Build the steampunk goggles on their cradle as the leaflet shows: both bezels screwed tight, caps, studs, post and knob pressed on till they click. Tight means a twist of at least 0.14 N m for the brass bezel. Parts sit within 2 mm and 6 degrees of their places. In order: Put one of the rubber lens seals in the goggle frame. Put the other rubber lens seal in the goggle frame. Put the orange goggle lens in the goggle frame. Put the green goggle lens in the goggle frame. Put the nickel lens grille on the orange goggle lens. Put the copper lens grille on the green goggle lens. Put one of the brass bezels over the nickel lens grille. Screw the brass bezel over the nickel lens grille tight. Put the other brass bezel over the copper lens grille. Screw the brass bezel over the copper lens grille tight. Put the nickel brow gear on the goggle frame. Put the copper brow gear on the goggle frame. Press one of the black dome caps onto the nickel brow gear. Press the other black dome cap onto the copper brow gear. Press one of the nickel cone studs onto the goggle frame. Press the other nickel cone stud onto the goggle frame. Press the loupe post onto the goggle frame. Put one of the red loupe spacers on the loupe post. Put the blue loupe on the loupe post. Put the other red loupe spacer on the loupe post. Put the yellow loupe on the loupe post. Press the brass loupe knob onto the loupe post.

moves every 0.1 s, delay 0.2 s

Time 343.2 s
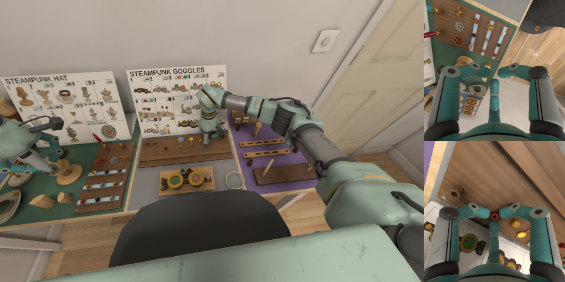C552 R496645365500600500404500472019t500482633i515509633m485508633e557579330 L397589296499600500585500448016t500515633i514492633m486492633e357544240 E492552

Rt500505500i496497500m505498500
hold
Rt500505500i495497500
Rt500505500i495498500m505497500
Rt500501499i498499498m502499498
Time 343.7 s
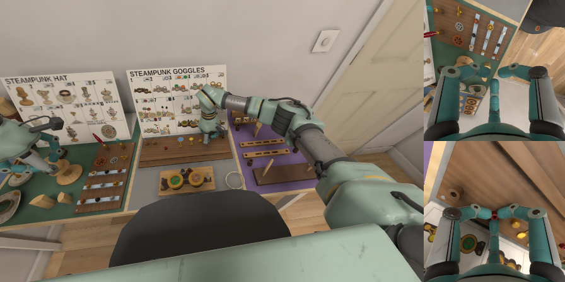C552 R496645365500600500404500472012t500486633i513507633m488507633e557579330 L397589296499600500585500448016t500515633i514492633m486492633e357544240 E492552

Rt500503497i495497496m505497496
Rt500505495i492495493m508495493
Ri491495493m509495493
Rm508495494
hold
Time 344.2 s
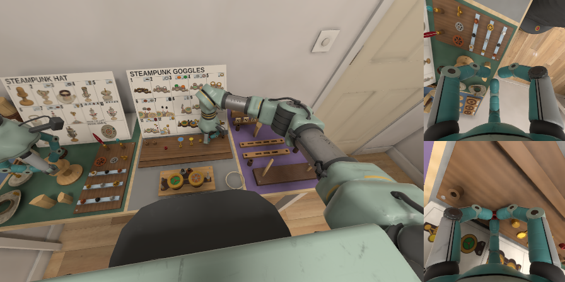C552 R496645365500600500404500472009t500488632i511506632m490506632e557579330 L397589296499600500585500448016t500515633i514492633m486492633e357544240 E492552

R501495499
R501488499
R501475499
R501460499
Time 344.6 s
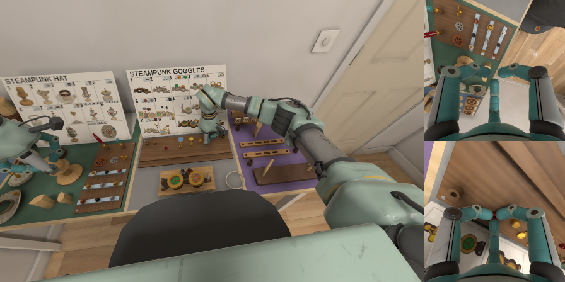C552 R496645365500600500404500472008t500488632i511506632m490506632e557579330 L397589296499600500585500448016t500515633i514492633m486492633e357544240 E492552

R501447496
R501438489
R501444473
R501460454
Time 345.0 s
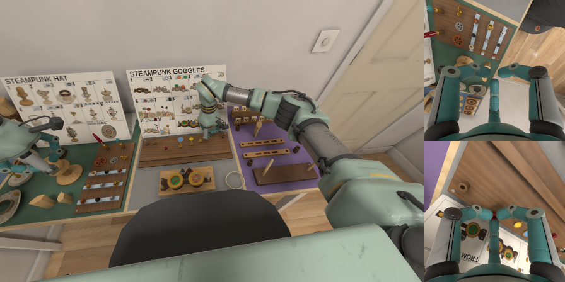C552 R496635365500600500404500472008t500488632i511506632m490506632e559573332 L397589296499600500585500448016t500515633i514492633m486492633e357544240 E492552

R501479438e516501498
R501491429
R501497426
R501499425
